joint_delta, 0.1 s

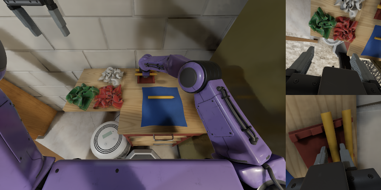R joints 114 -14 22 55 -30 -43 -32, 706 -22 888, 49 0 -87, 87 0 49, 33. L joints 155 -10 -34 60 68 -129 23, 510 331 1266, 0 0 -100, 0 -100 0, 94. Torso joints 706. Base. Head 0 54. Camera 123 0 1411, 58 0 -81, 0 -100 0

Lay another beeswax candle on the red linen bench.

R492499498491499502498500 B500500500 E500499
